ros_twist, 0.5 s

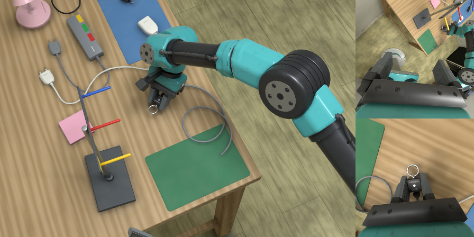R 755 -262 40, -1 52 -86, 100 4 1, 27. L 468 150 474, 38 -22 -90, 19 -93 31, 94. Camera 320 176 1288, 26 -31 -91, -80 -60 -3

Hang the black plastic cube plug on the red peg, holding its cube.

right_twist: {linear: {x: -0.035, y: 0.040, z: 0.133}, angular: {x: 0.61, y: -0.17, z: -0.23}}
right_gripper: {position: 0.000}
left_twist: {linear: {x: 0.000, y: 0.000, z: 0.000}, angular: {x: 0.00, y: 0.00, z: 0.00}}
left_gripper: {position: 0.094}
